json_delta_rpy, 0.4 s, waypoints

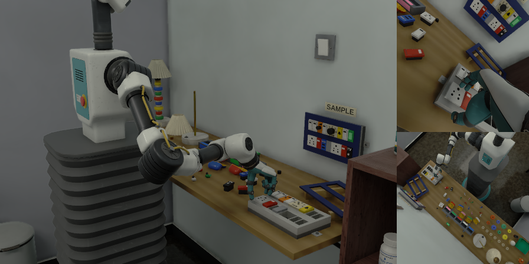R 374 -387 75, 0 0 -100, 100 1 0, 56, tips 15 11 124, 24 82 125, 6 82 125, -10 41 65, -22 39 59. Base. Camera -540 -1443 682, 51 81 -27, 84 -54 -1

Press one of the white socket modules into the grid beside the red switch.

{"arm": {"position": {"x": -16.7, "y": -1.9, "z": -6.5}, "rotation": {"roll": 0.2, "pitch": 0.0, "yaw": 0.1}, "thumb": {"thumb_x": -0.1, "thumb_y": 0.1, "thumb_z": 0.0}, "index": {"index_x": 0.0, "index_y": -0.1, "index_z": 0.0}, "middle": {"middle_x": 0.0, "middle_y": 0.2, "middle_z": 0.0}, "ring": {"ring_x": 0.0, "ring_y": -0.7, "ring_z": 0.6}, "little": {"little_x": -0.2, "little_y": 0.3, "little_z": -0.5}}}
